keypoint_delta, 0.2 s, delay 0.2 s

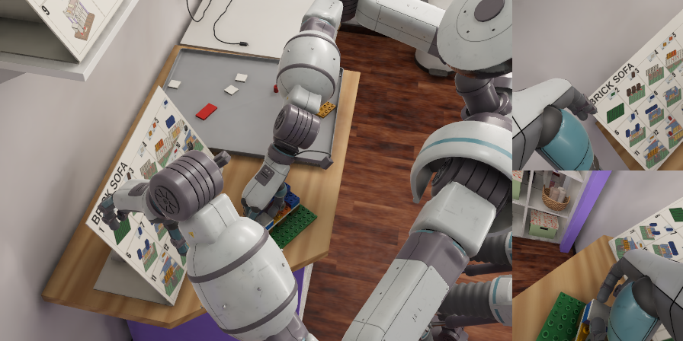R 23 1131 844, 1 100 0, -75 1 -66, 14, tips 24 34 133, 28 80 136, 9 56 79. L -189 880 630, 0 100 0, 87 0 -49, 119, tips 21 14 152, 30 -130 154, 6 -130 154. Base. Camera 1183, 0 75 66, 100 -1 0

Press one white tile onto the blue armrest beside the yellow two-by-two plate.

R500481506502500503495500497t500495500i500505500m500500503 L500500500500500500500500500 B500500500
